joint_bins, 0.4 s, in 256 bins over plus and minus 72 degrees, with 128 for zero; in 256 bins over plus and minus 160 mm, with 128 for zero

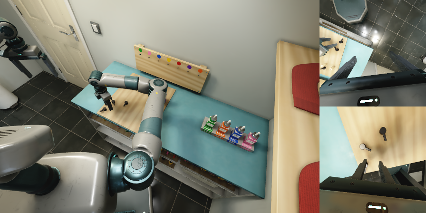R joints 81 19 -84 101 -97 95 136, 566 -19 67, -1 0 -100, -82 -58 1, 47. L joints 118 42 -102 87 -70 97 -136, 640 291 306, 0 0 -100, 0 100 0, 128. Torso joints 705. Base. Camera -26 -279 894, 56 -9 -82, -11 -99 4

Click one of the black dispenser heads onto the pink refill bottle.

128 122 127 121 127 128 127 94 128 128 128 128 128 128 128 255 128 128 128 128
